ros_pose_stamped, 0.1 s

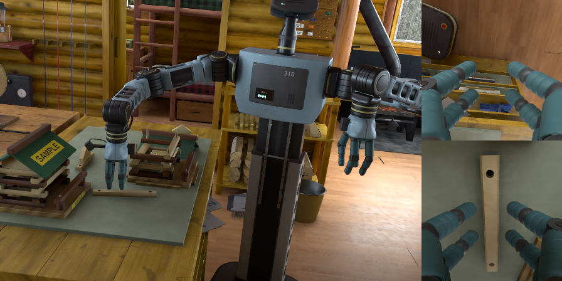R 565 -368 58, 0 0 -100, -90 -44 0, 32, tips 18 -24 131, 19 24 131, -19 24 131, -19 -24 131. L 505 288 236, 0 0 -100, 93 37 0, 32, tips 19 24 131, 19 -24 131, -19 -24 131, -19 24 131. Base. Camera 1575 269 629, -89 -31 -34, -35 93 8
right_pose: {position: {x: 0.5648, y: -0.3678, z: 0.0584}, orientation: {x: 0.848, y: -0.530, z: 0.000, w: 0.001}}
right_gripper: {position: 0.0317}
right_thumb: {thumb_x: 0.0182, thumb_y: -0.0241, thumb_z: 0.1310}
right_index: {index_x: 0.0186, index_y: 0.0238, index_z: 0.1311}
right_middle: {middle_x: -0.0186, middle_y: 0.0239, middle_z: 0.1312}
right_ring: {ring_x: -0.0186, ring_y: -0.0241, ring_z: 0.1307}
left_pose: {position: {x: 0.5052, y: 0.2875, z: 0.2360}, orientation: {x: 0.560, y: 0.828, z: -0.001, w: 0.001}}
left_gripper: {position: 0.0322}
left_thumb: {thumb_x: 0.0187, thumb_y: 0.0243, thumb_z: 0.1306}
left_index: {index_x: 0.0186, index_y: -0.0240, index_z: 0.1313}
left_middle: {middle_x: -0.0186, middle_y: -0.0239, middle_z: 0.1312}
left_ring: {ring_x: -0.0186, ring_y: 0.0244, ring_z: 0.1313}
base: {forward: 0.0000, left: 0.0000, turn_left: 0.000}

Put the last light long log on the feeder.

right_pose: {position: {x: 0.5654, y: -0.3672, z: 0.0323}, orientation: {x: 0.849, y: -0.528, z: 0.000, w: 0.001}}
right_gripper: {position: 0.0319}
right_thumb: {thumb_x: 0.0183, thumb_y: -0.0243, thumb_z: 0.1311}
right_index: {index_x: 0.0186, index_y: 0.0238, index_z: 0.1312}
right_middle: {middle_x: -0.0186, middle_y: 0.0236, middle_z: 0.1312}
right_ring: {ring_x: -0.0186, ring_y: -0.0236, ring_z: 0.1306}
left_pose: {position: {x: 0.5054, y: 0.2875, z: 0.2358}, orientation: {x: 0.560, y: 0.828, z: -0.001, w: 0.002}}
left_gripper: {position: 0.0319}
left_thumb: {thumb_x: 0.0187, thumb_y: 0.0244, thumb_z: 0.1306}
left_index: {index_x: 0.0186, index_y: -0.0236, index_z: 0.1305}
left_middle: {middle_x: -0.0186, middle_y: -0.0242, middle_z: 0.1313}
left_ring: {ring_x: -0.0186, ring_y: 0.0236, ring_z: 0.1306}
